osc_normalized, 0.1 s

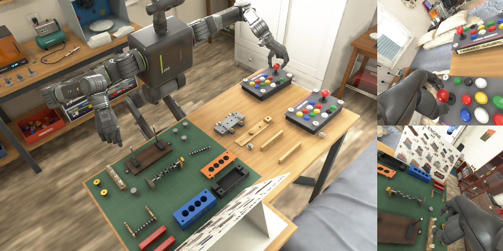R 369 -459 993, 0 0 -100, 95 -30 0, 19, tips 14 23 124, 15 71 126, 6 43 74, -10 41 66, -22 39 60. L 404 441 901, 0 -1 -100, -80 -60 0, 39, tips 15 -20 125, 24 -73 126, 6 -74 126, -10 -40 66, -22 -39 59. Base. Camera 1123 -638 1735, -59 39 -70, 63 77 -10

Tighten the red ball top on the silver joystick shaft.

[0.000, 0.000, 0.000, 0.000, 0.000, 0.000, 0.61, 0.000, 0.000, 0.000, 0.000, 0.000, 0.000, 0.000, 0.000, 0.000, 0.000, 0.000, 0.000, 0.000, 0.000, 0.000, 0.000, 0.000, 0.000, -0.001, 0.001, 0.323, 0.18, 0.000, 0.000, 0.000, 0.000, 0.000, 0.000, 0.000, 0.000, 0.000, 0.000, 0.000, 0.000, 0.000, 0.000, 0.000, 0.000, 0.000, 0.000]
